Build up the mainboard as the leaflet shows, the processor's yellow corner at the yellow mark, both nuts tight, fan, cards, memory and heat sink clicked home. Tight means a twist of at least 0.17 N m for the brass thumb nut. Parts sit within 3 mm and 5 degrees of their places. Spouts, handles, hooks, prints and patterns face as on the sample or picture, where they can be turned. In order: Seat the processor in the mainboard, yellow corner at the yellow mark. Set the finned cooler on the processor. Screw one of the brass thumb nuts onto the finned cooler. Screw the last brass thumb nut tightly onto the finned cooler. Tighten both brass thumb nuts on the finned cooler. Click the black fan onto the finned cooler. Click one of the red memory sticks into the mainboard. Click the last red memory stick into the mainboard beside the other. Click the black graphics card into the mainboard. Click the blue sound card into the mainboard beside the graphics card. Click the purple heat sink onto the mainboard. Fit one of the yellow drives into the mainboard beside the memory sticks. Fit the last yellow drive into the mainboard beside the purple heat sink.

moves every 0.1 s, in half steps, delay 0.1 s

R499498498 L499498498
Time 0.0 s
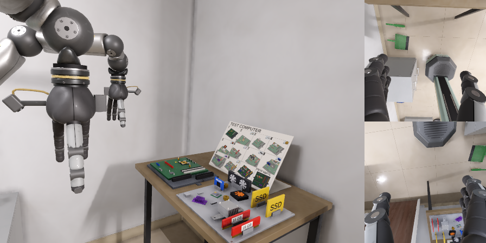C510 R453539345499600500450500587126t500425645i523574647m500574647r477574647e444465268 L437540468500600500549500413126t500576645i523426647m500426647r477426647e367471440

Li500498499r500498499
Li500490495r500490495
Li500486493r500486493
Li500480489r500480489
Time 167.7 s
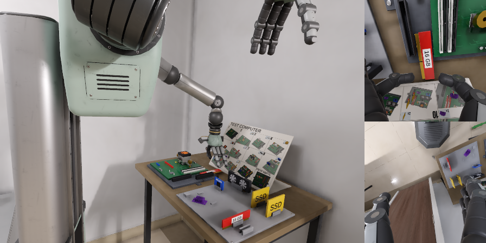C510 R552476368499600500479500598126t500425645i523574647m500574647r477574647e520402296 L547602530501600500458500591040t500531630i523400631m500473629r477402633e484491523

L502554499500476500500r500496496
L499548498502486499500
L498532497r500496496
L498514497r500496496
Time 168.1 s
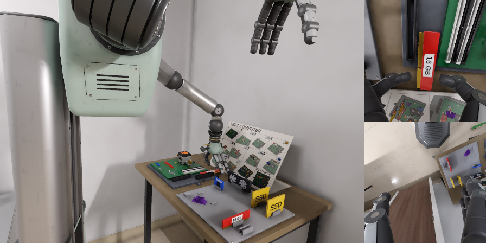C510 R552476368499600500479500598126t500425645i523574647m500574647r477574647e520402296 L547612530500600501445499584045t500532629i523397629m500469631r477402633e487497520

hold
hold
Lr500496496
hold
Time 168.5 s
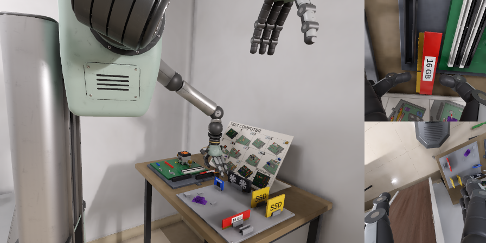C510 R552476368499600500479500598126t500425645i523574647m500574647r477574647e520402296 L547614529500600501445499584045t500532629i523397629m500469631r477402633e487498520

L500502500
L500506500501500502500
L499508498r500496496
L499508498
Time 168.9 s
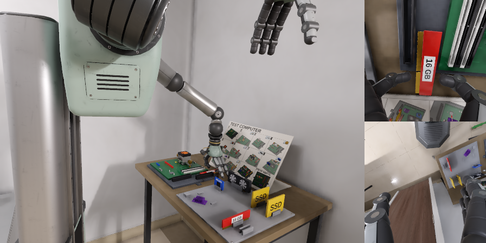C510 R552476368499600500479500598126t500425645i523574647m500574647r477574647e520402296 L547615530500600501445499584045t500532629i523397629m500469631r477402633e489499519

L499510498
L498508497r500494494
L498508497
L498506497
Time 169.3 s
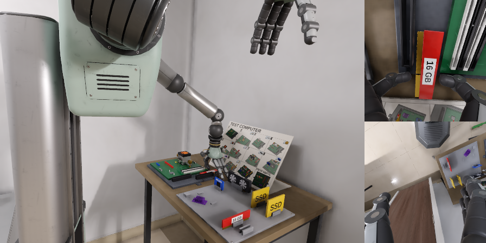C510 R552476368499600500479500598126t500425645i523574647m500574647r477574647e520402296 L547618530499600501445499584045t500532629i523397629m500469631r477401633e489500518

L498506497r500496496
L499504498
L499496498
hold
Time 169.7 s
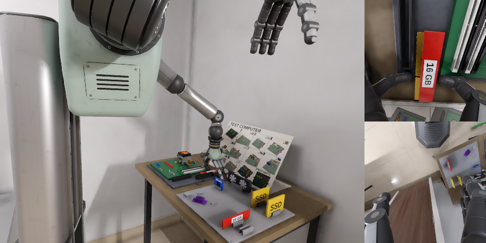C510 R552476367499600500479500598126t500425645i523574647m500574647r477574647e520402296 L547618530500600501445499584045t500532629i523397629m500469630r477401633e490501518

hold
Lr500496496
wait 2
Lt500497500m500501500
Lt500493500m500505500
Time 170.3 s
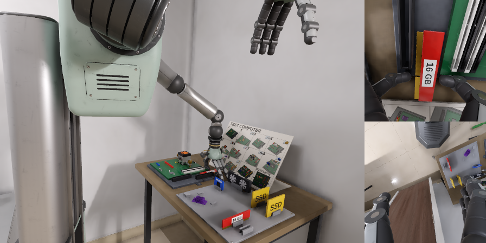C510 R552476368499600500479500598126t500425645i523574647m500574647r477574647e520402296 L547618530500600501445499584045t500532629i523397629m500469631r477402633e490500518

Lt500490500m500508500
Lt500488500m500511500
Lt500490500m500512500
Lt500502500m500501500
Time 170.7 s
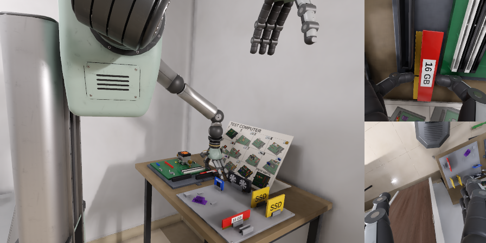C510 R552476368499600500479500598126t500425645i523574647m500574647r477574647e520402296 L547618530500600501445499584031t500524629i523397629m500476631r477402633e490500518

L498500497i500503503m500503498r500497498
Lt500503498i500505504r500499499
Lt500499498i500506505m500504498
L499498498t500498499i500505504m500503499r500502501
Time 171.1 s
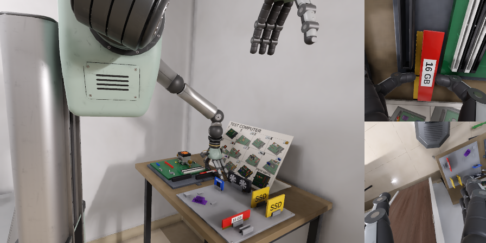C510 R552476368499600500479500598126t500425645i523574647m500574647r477574647e520402296 L547618530500600501445499584031t500526629i523401632m500477630r477401632e490500518

Li500505504r500504503
Lr500505504
Li500503502r500504503
Li500502501r500503502
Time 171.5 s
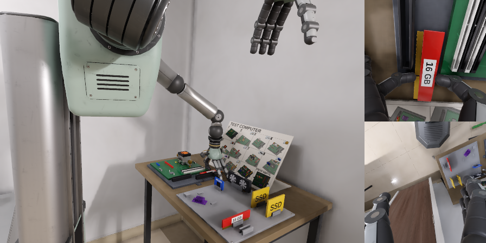C510 R552476368499600500479500598126t500425645i523574647m500574647r477574647e520402296 L547618530500600501445499584030t500526628i523406636m500477630r477405635e490500518

hold
hold
L499496498
L499494498
L498492497
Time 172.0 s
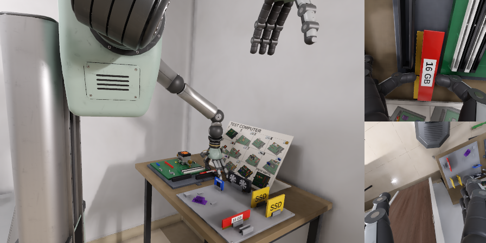C510 R552476368499600500479500598126t500425645i523574647m500574647r477574647e520402296 L547618530500600501445499584030t500525628i523408637m500478630r477407637e490500518

L498488497
L499484498
L499482498
L495480496
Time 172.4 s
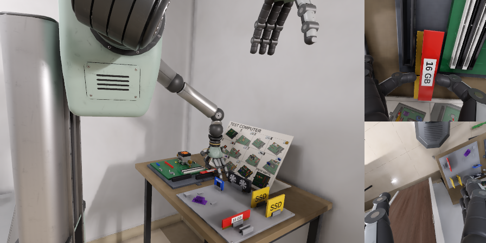C510 R552476368499600500479500598126t500425645i523574647m500574647r477574647e520402296 L547615530500600501445499584030t500525629i523408637m500478630r477407637e489499519

L494478495
L488478491
L480480488
L481484485
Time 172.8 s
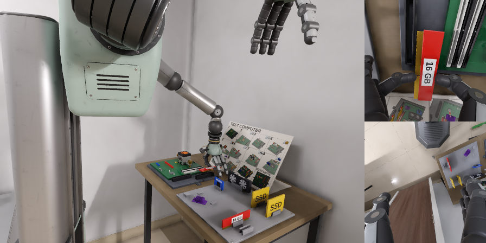C510 R552476368499600500479500598126t500425645i523574647m500574647r477574647e520402296 L545611528500600501445499584030t500525629i523408637m500478630r477407637e485496522

L484486489
L491492492
hold
hold
